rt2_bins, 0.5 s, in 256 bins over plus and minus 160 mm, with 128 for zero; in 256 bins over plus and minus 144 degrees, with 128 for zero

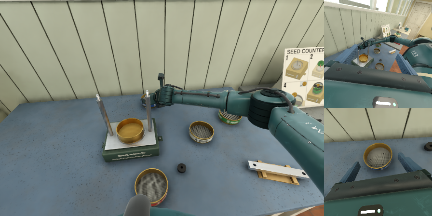R 695 -47 63, 78 21 -59, 25 -97 -1, 110. L 239 271 426, 50 -85 -16, -86 -50 -3, 110. Base. Head -8 40. Camera 113 -12 486, 76 -11 -64, -14 -99 0

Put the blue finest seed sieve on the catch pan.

0 138 132 118 128 128 128 1 128 128 128 128 128 128 0 128 128 128 128 128
